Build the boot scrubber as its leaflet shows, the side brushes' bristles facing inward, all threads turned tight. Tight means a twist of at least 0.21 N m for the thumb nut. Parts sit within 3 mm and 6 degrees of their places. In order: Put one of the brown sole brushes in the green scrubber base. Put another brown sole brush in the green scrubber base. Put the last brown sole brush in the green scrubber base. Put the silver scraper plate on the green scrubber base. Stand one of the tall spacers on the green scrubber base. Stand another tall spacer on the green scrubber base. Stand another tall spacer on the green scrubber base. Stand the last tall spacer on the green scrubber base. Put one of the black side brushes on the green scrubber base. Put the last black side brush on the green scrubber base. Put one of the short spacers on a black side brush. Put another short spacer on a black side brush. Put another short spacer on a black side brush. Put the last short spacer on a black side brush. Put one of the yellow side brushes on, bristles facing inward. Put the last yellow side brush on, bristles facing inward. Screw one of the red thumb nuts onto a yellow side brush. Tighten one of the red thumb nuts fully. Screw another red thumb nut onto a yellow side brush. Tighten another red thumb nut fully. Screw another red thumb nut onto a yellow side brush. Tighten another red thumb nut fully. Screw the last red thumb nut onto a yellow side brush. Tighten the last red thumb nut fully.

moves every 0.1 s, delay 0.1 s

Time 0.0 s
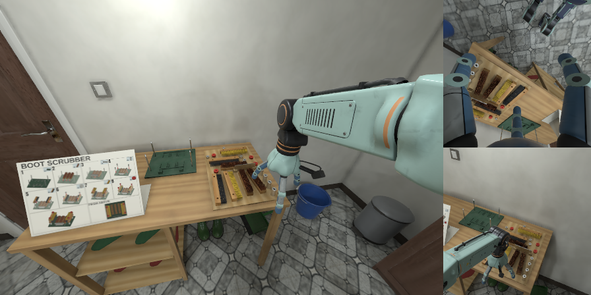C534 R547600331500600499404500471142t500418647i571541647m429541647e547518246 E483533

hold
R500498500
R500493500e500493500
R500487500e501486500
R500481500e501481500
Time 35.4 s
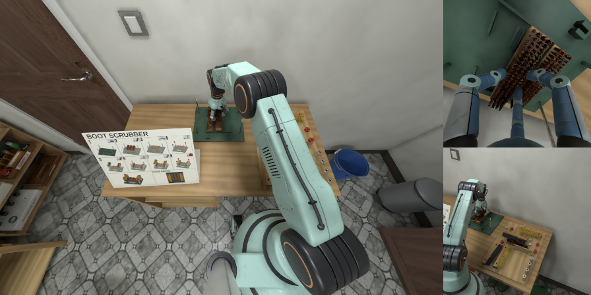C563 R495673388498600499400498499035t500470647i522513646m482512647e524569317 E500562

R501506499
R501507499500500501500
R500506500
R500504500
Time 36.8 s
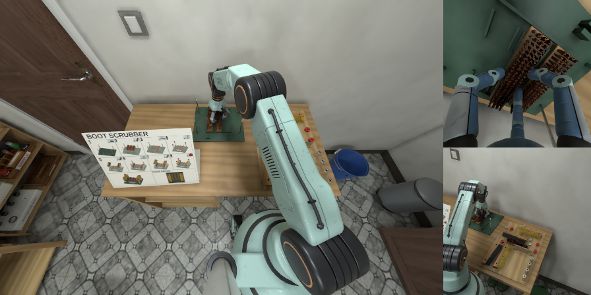C563 R496676388496600499400496499042t500467647i525515646m479514647e525570318 E500562

R502500500m493502499
R502500500i502501501
Rm499500500
hold
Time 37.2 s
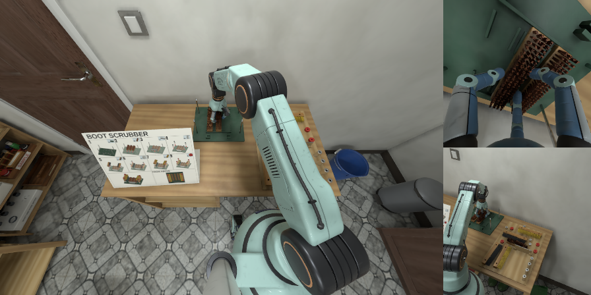C563 R496676388496600499400496499049t500467646i527516646m472517646e525570318 E500562

hold
R501486500500501500500
R503472499500505500500t500496500i505501499m497501500
R514466494500520500500i504502499
R526468489499536500500
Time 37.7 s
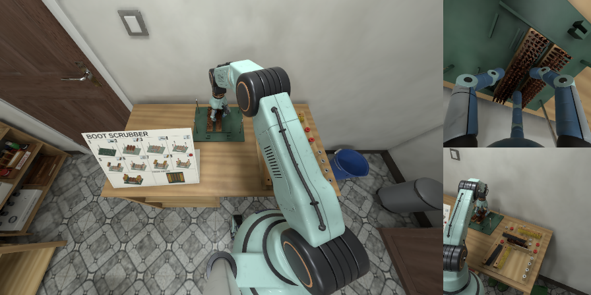C563 R497670388496600500400496503051t500466646i529517647m471517646e526565316 E500562

R534469487498546500500i501501500
R537473486497550500500
R537474486497552499500
R537475486498552499500
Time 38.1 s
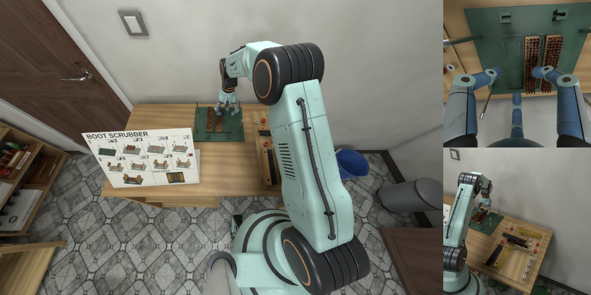C563 R510657382496600500422497562057t500463646i532518646m469518646e534550310 E500562

R537480486498552499500
R537486486498553500500
R537492486498553500500
R537497486498551499500
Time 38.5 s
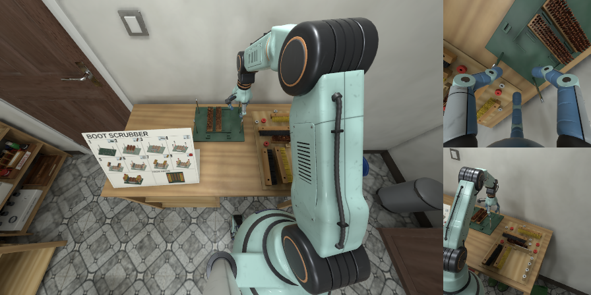C563 R526648376497600500490499600057t500463646i532518646m469518646e542538304 E500562

R537501486498552499500
R537504486499552500500
R537507486499552500500
R536509486499551499500
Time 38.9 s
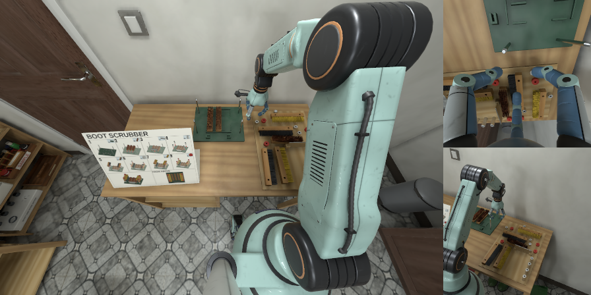C563 R543648370498600500564501577057t500463646i532518646m469518646e550533300 E500562

R536510486499551499500
R536510486499552500500
R536510486499552500500
R537510486499552499500
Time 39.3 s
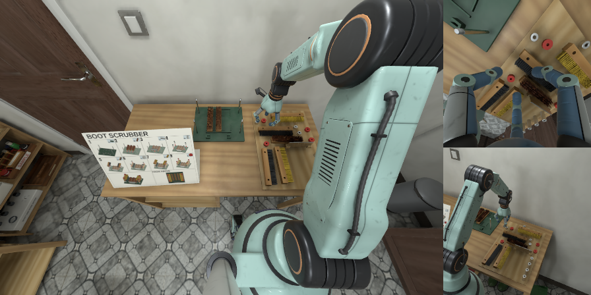C563 R559652363498600500600502508057t500463646i532518646m469518646e557532298 E500562

R537509486499551499500
R537510487500552499500
R537510486500552499500
R536510486500551500500
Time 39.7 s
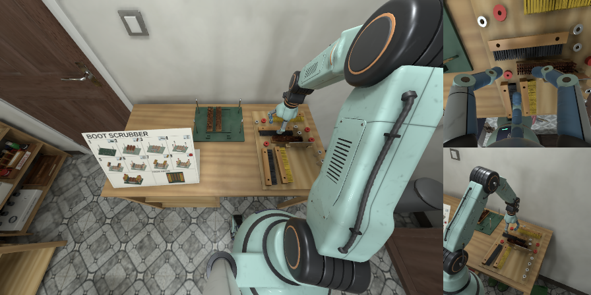C563 R575657357499600500575501434057t500463646i532518646m469518646e564532297 E500562

R535510486500549500500
R532510488499545499500
R521513492499531499500
R511515496500516499500
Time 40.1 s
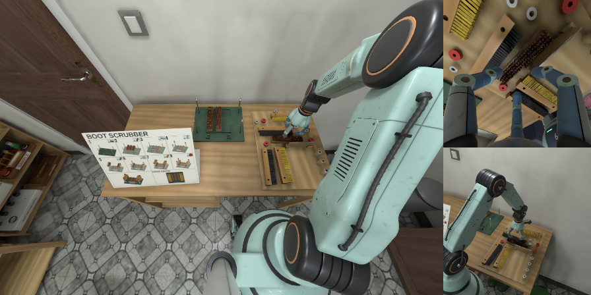C563 R591661351499600500511500401057t500463646i532518646m469518646e572533297 E500562

R504510499500506499500
hold
hold
hold
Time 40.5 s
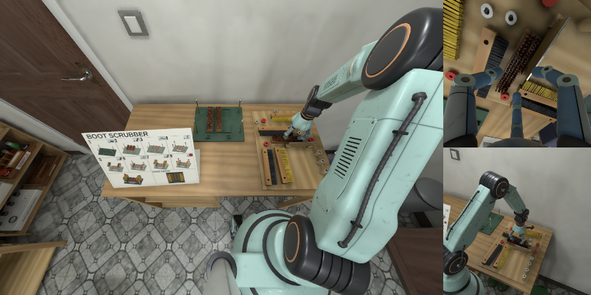C563 R594665350500600500495500400057t500463646i532518646m469518646e574535298 E500562

R499511501
R498522501
R499523501
R500518501
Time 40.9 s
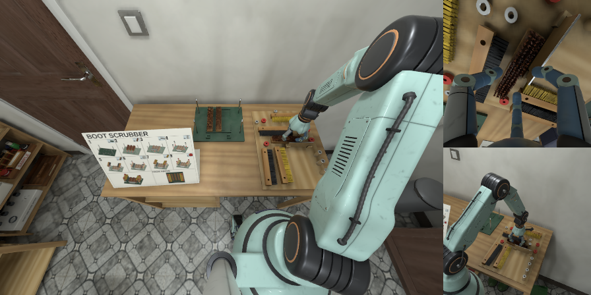C563 R593672350500600499496499400057t500463646i532518646m469518646e574538301 E500562

R500516500
R500514500
R499509499
Rt500504500i495501501m504498500
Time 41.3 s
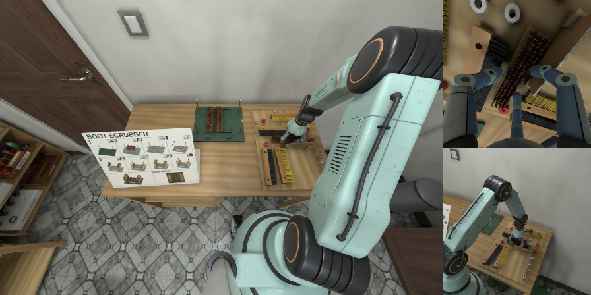C563 R593678351501600499496500400056t500463646i532514646m469518646e576543304 E500562

hold
R500501498t500504500i495501500m504498500
Rt500504500i494500500m504498500
Rt500504500i494500500m504498500
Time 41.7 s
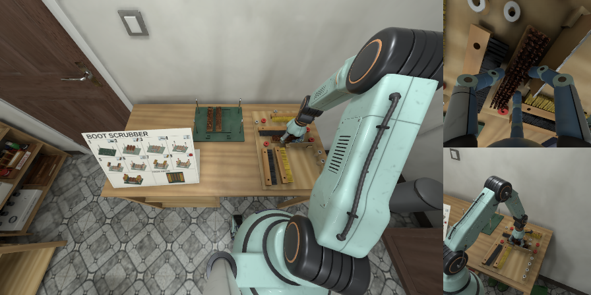C563 R593678351501600500496500400047t500468646i528513646m473516646e576543305 E500562

Rt500504500m504498500
Rt500499500i499502500m504498500
Rm504497500
Rm504497500
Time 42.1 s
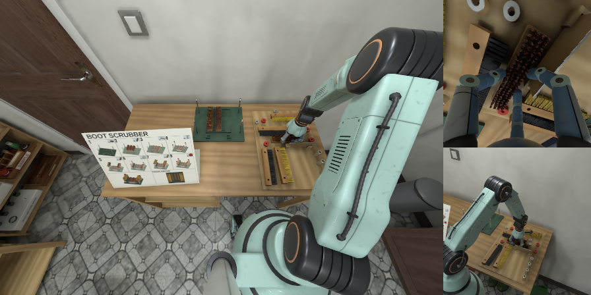C563 R593678350500600500496500400041t500469647i525512647m477514647e576543305 E500562

Rm504497500
Rm504497500
Rm505497500
Rm505496499
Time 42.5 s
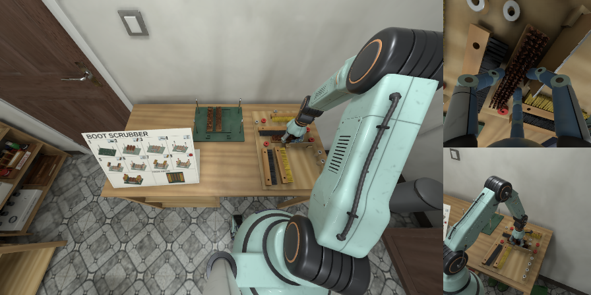C563 R593678350500600500496500400039t500467647i524512646m481512647e576543305 E500562

Rm505496499
Rm505496499
hold
Rt500501500m505496499
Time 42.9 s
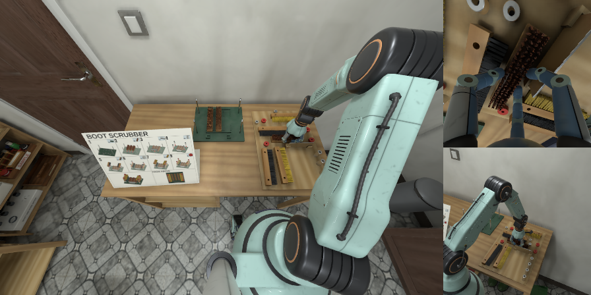C563 R593678350500600500496500400037t500467647i524512646m485511647e576543305 E500562

Rm505495499
hold
Rm505495499
Rm505495499
Rm506495499
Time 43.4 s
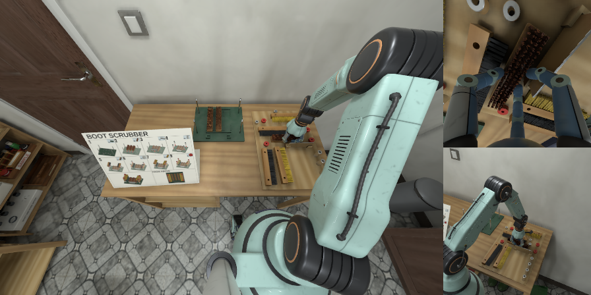C563 R593678350500600500496500400035t500466647i525512646m488509648e576543305 E500562

Rm506494498
Rm506494498
Rt500504499i497501499m504495497
Rt500507498i493498498m508492495
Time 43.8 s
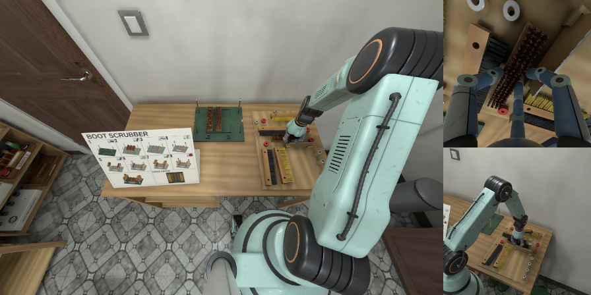C563 R593678350500600500496500400033t500466647i524512646m492508648e576543305 E500562

hold
hold
R500487500
R500474500
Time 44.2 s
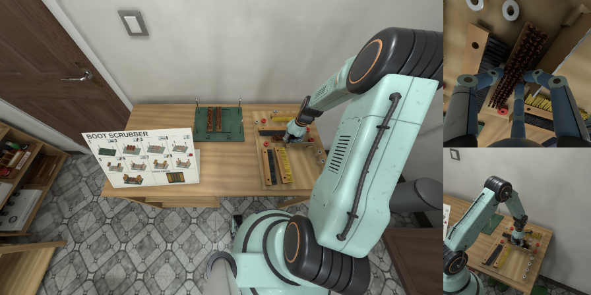C563 R593678350500600499496499400027t500466647i518510645m495508647e576543305 E500562

R500466500
R499464501500498500500
R494463503500490500500
R488467505500480500500
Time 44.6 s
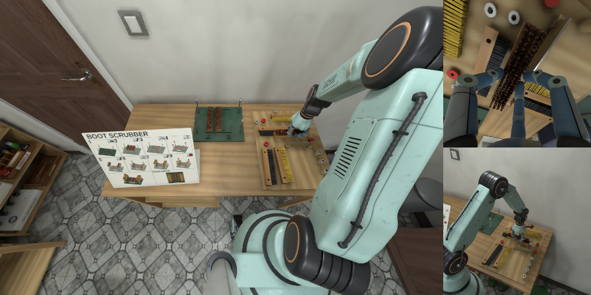C563 R593663351500600500499500400026t500466647i518510644m495508647e573535298 E500562

R482475508500471500500
R478484510499465500500
R477488510499463500500
R477489510500462500500
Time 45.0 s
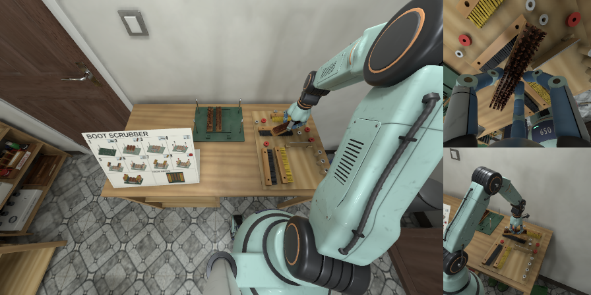C563 R584653354501600500544500410026t500466647i518510644m495508647e568529294 E500562

R477489510500462501500
R477489511500462501500
R476489511500462500500
R476490510500462500500
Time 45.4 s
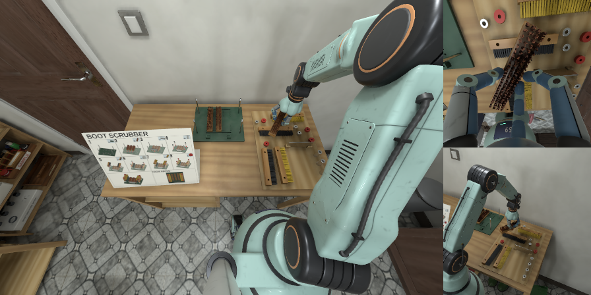C563 R574648359500600500586500450026t500466647i518510644m495508647e563528294 E500562

R477489510500462500500
R477489510500462500500
R477489510500462500500
R476489510500461500500
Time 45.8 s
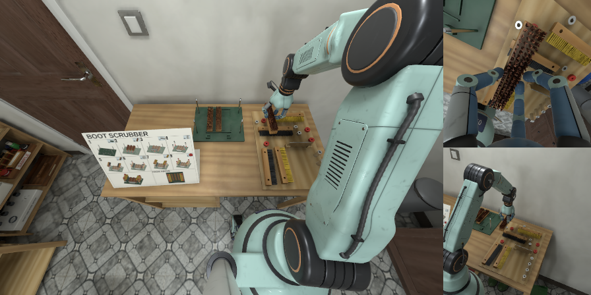C563 R564643363501600500600499506026t500466647i518510644m495508647e558528294 E500562

R476490510500462500500
R477491510500463500500
R477493511500462500500
R477495511500462500500
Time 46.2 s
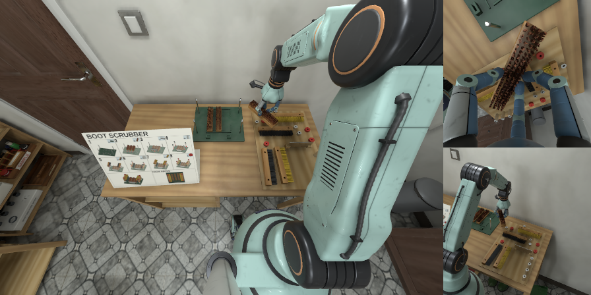C563 R553639368501600500580499560026t500466647i518510644m495508647e554528294 E500562

R477497510499462500500
R476498510500462501500
R477499510500462501500
R477499510500462500500
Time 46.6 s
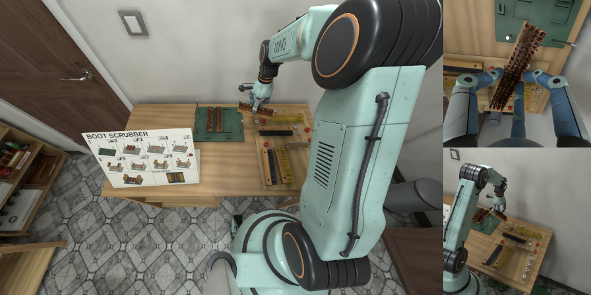C563 R543638373500600500534500594026t500466647i518510644m495508647e550531297 E500562

R477499510500462500500
R476500511500461500500
R477500511500462500500
R477499510501463500500
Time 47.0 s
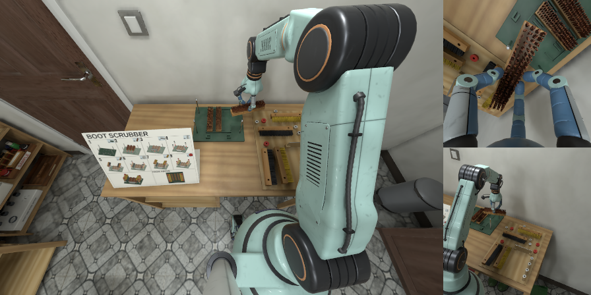C563 R533638377500600500476500597026t500466647i518510644m495508647e545534300 E500562

R477499510501463500500
R477499510500461500500
R477500510500462500500
R476499510500462500500
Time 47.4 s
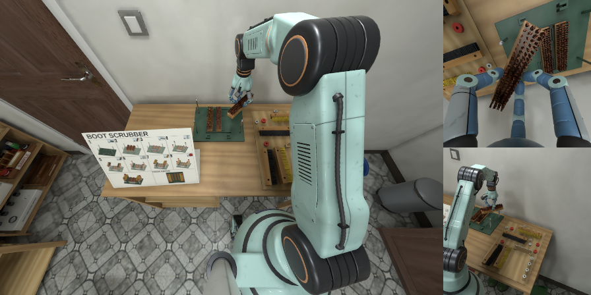C563 R523637382500600500426500568026t500466647i518510644m495508647e541539304 E500562

R476500510500462500500
R478503510500463500500
R481513509501468500500
R485524507501476500500
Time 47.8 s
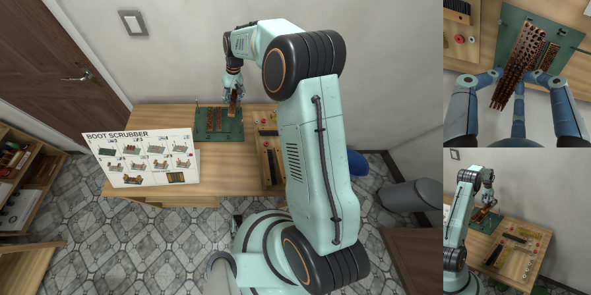C563 R513639386500600500402500518026t500466647i518510644m495508647e535545307 E500562

R491531503500486500500
R497534501
R500534501
R500534501
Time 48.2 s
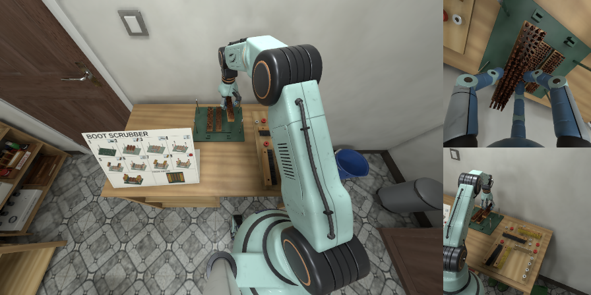C563 R509653388500600500400500500026t500466647i518510644m495508647e532552312 E500562

R500535500
R500535499
R500530500
R500523500
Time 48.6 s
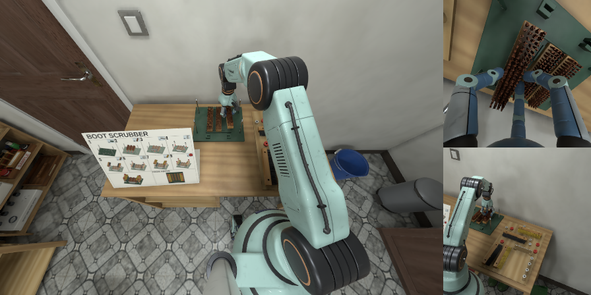C563 R509668388500600500400500500026t500466647i518510644m495508647e531560315 E500562

R501513500
hold
hold
R499500499500499500500
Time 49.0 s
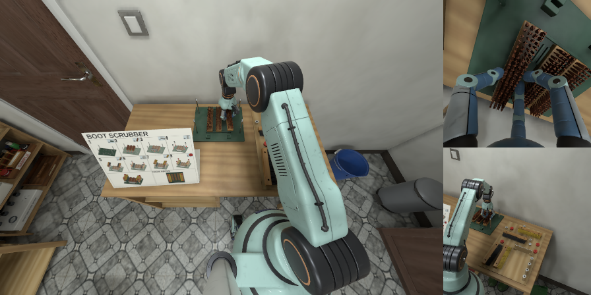C563 R510673388500600500400500500026t500466647i518510644m495508647e531564317 E500562

hold
R500499500
hold
hold
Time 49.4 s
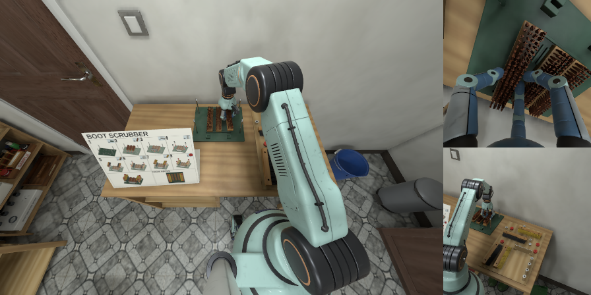C563 R509673388500600500400500500026t500466647i518510644m495508647e531564317 E500562

R496501502499505499500
R492501504497509499500
R493501504498506499500
hold
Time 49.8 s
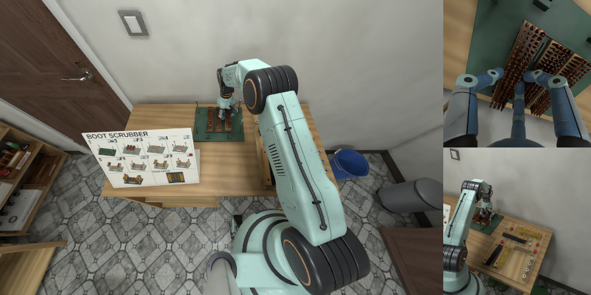C563 R507673389501600497400501508026t500466647i518510644m495508647e530566318 E500562

R500500500500501500500
hold
hold
R500504500
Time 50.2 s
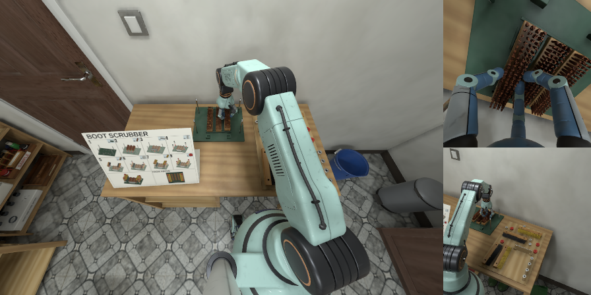C563 R507673389501600497400501509026t500466647i518510644m495508647e529568318 E500562

R500507499499500500500
R500508499
R500507500
hold
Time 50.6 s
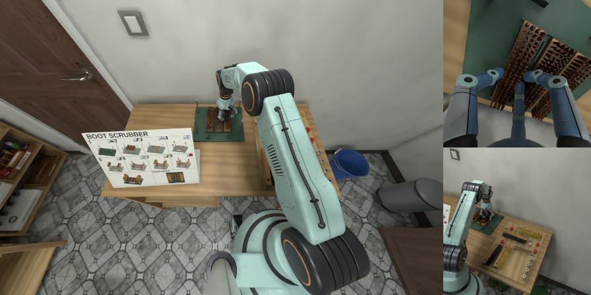C563 R507676389501600496400501509026t500466647i518510644m495508647e529569319 E500562

hold
R500494500
R500489500
R500491500
